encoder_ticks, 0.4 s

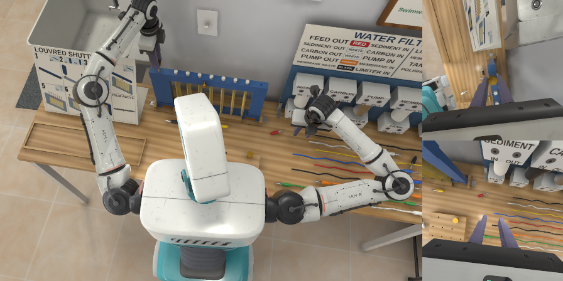R joints 112 78 -90 127 -80 99 -125, 363 -331 984, 16 -1 -99, -10 -100 0, 34. L joints 128 20 -123 55 128 -97 111, 563 211 1094, 0 0 -100, 99 -10 0, 26. Torso joints 302. Base. Camera -210 -33 2106, 42 2 -91, 6 -100 0
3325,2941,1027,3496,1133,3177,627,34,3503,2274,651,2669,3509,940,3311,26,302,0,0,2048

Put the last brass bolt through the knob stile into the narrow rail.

3325,2940,1027,3496,1133,3177,627,34,3498,2282,651,2686,3504,954,3318,14,302,0,0,2048
